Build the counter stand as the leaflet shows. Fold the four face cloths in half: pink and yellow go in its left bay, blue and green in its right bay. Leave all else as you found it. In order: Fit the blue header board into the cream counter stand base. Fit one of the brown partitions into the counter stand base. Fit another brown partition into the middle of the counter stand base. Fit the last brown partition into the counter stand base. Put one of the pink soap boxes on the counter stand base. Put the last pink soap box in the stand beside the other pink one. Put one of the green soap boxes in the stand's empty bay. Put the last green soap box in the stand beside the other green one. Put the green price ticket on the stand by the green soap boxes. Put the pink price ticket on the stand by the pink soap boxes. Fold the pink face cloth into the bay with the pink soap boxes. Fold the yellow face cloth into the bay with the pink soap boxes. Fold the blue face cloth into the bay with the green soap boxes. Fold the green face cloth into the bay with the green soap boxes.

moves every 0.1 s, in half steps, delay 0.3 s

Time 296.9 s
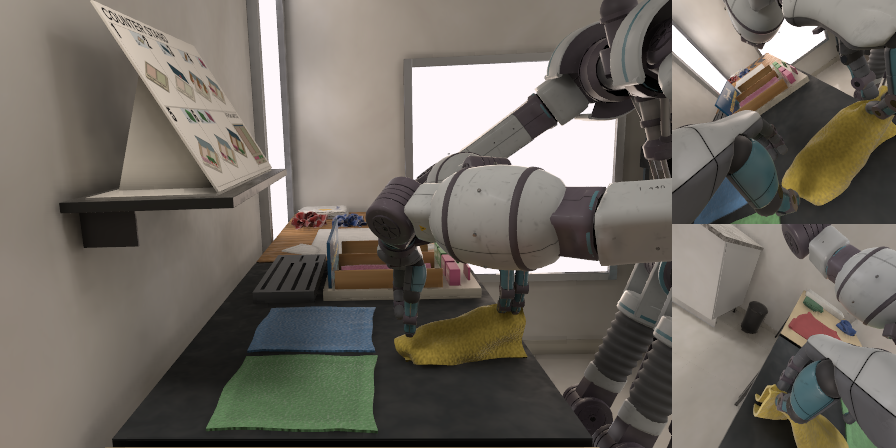C511 R577581489500600499493499400001t522548651i529570654m506569653e571542628 L530588492500600501493501400063t521484653i530400655m506400654e611526396

L500518500
L500518498
L500516500
L500514500
L500510500
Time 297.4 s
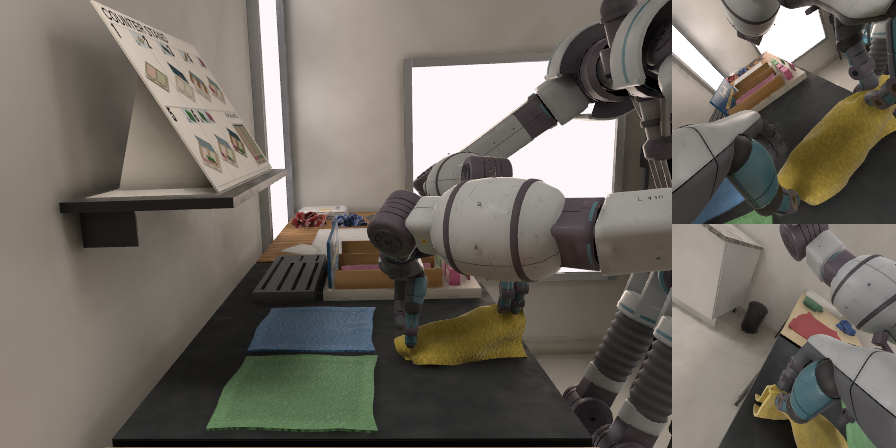C511 R577581489500600499493499400001t522548651i529570654m506569653e571542628 L531593492500600501493501400063t521484653i530400655m506400654e611528397

L500508500
hold
hold
hold
hold
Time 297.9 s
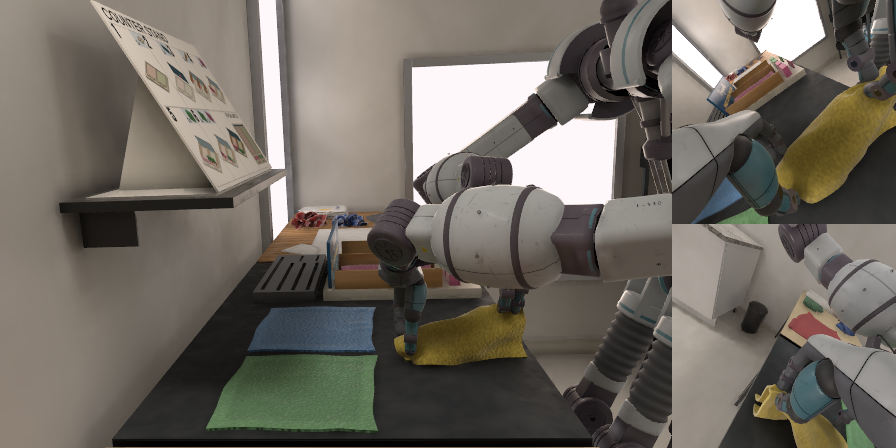C511 R577581489500600499493499400001t522548651i529570654m506569653e571542628 L531596492500600501493501400063t521484653i530400655m506400654e611529397

hold
Lt501496500i500502500m500502500
Lt501493500i500505500m500505500
Li500505500
Lt500496500i500505500m500505500
Lt500497500i500505500m500505500
Lt500497500i500505500m500505500
